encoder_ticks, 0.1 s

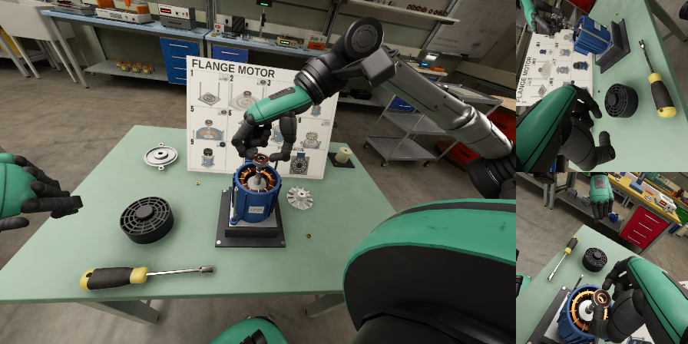R joints -19 89 55 129 126 -73 -16, 367 -209 196, -15 15 -98, 50 87 5, 15, tips 17 25 106, 17 66 109, 6 44 67, -10 42 60, -22 41 54. L joints 54 48 -23 130 86 -86 -42, 441 112 142, 37 -4 -93, 9 100 0, 12, tips 17 -28 106, 18 -66 108, 7 -44 74, -10 -40 66, -21 -39 60. Torso joints 159. Base. Head -33 32. Camera 177 -49 403, 56 -47 -69, -54 -83 13
1831,3058,2670,3516,3485,1221,1863,15,17,25,106,17,66,109,6,44,67,-10,42,60,-22,41,54,2668,2597,1786,3522,3026,1070,1573,12,17,-28,106,18,-66,108,7,-44,74,-10,-40,66,-21,-39,60,159,0,0,2048,1668,2417

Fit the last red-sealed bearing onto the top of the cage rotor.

1829,3045,2666,3521,3481,1227,1855,11,17,26,105,18,61,107,6,44,67,-10,42,60,-21,41,54,2667,2597,1786,3521,3026,1070,1573,12,17,-27,107,18,-66,108,6,-44,74,-10,-40,66,-21,-39,59,159,0,0,2048,1668,2417
